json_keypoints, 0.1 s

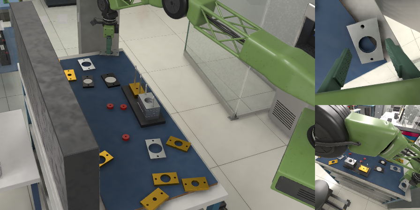R 1132 -304 44, 0 0 -100, 54 -84 0, 70. Base. Camera 191 1020 973, 34 -71 -62, -86 -50 9
{"arm": {"points": [1131.6, -304.8, 163.5, 1107.7, -266.4, 43.5, 1156.2, -342.6, 43.5]}, "base": [0.0, 0.0, 0.000]}

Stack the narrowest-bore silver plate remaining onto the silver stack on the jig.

{"arm": {"points": [1131.6, -304.8, 146.5, 1107.7, -266.4, 26.5, 1156.2, -342.6, 26.5]}, "base": [0.1, -0.1, 0.000]}
